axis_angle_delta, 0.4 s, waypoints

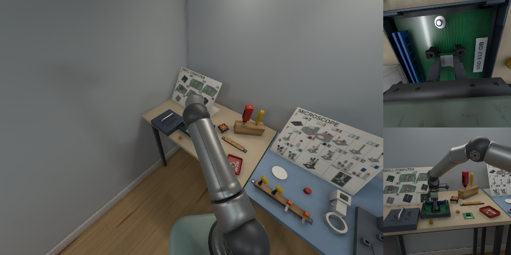R 706 47 33, 0 0 -100, -67 74 0, 25. Head -5 46. Camera 13 144 740, 69 -6 -72, -8 -100 0

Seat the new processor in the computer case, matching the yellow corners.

position: 0.0 0.0 -0.2; rotation: 0.92 0.06 0.39 0.3; gripper: 4.7
